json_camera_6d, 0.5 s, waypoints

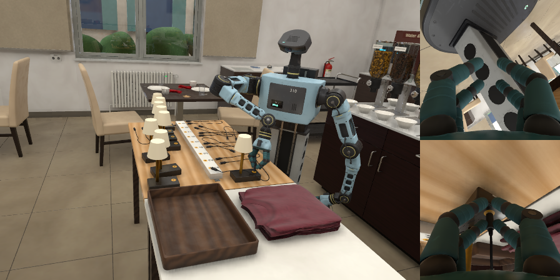R 225 123 1437, -25 97 3, 82 22 -52, 4, tips 19 -10 131, 19 10 131, -19 11 131, -19 -11 131. L 621 400 1845, -65 38 66, -75 -44 -49, 17, tips 19 17 131, 19 -17 131, -19 -16 131, -19 17 131. Base. Camera 1465, 7 -93 -36
{"right": {"position": [0.225, 0.123, 1.437], "rotation": [0.513, 0.108, 0.852, 0.822, 0.224, -0.523], "gripper": 0.004, "thumb": [0.019, -0.010, 0.131], "index": [0.019, 0.010, 0.131], "middle": [-0.019, 0.011, 0.131], "ring": [-0.019, -0.011, 0.131]}, "left": {"position": [0.621, 0.400, 1.845], "rotation": [-0.101, 0.813, -0.573, -0.751, -0.440, -0.492], "gripper": 0.017, "thumb": [0.019, 0.017, 0.131], "index": [0.019, -0.017, 0.131], "middle": [-0.019, -0.016, 0.131], "ring": [-0.019, 0.017, 0.131]}, "base": [0.000, 0.000, 0.000]}

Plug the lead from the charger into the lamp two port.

{"right": {"position": [0.223, 0.123, 1.436], "rotation": [0.517, 0.094, 0.851, 0.821, 0.225, -0.524], "gripper": 0.003, "thumb": [0.019, -0.011, 0.130], "index": [0.019, 0.010, 0.131], "middle": [-0.019, -0.016, 0.116], "ring": [-0.019, 0.016, 0.116]}, "left": {"position": [0.621, 0.401, 1.844], "rotation": [-0.101, 0.815, -0.571, -0.752, -0.438, -0.492], "gripper": 0.018, "thumb": [0.019, 0.016, 0.131], "index": [0.019, -0.017, 0.131], "middle": [-0.019, -0.017, 0.131], "ring": [-0.019, 0.017, 0.131]}, "base": [0.000, 0.000, 0.000]}
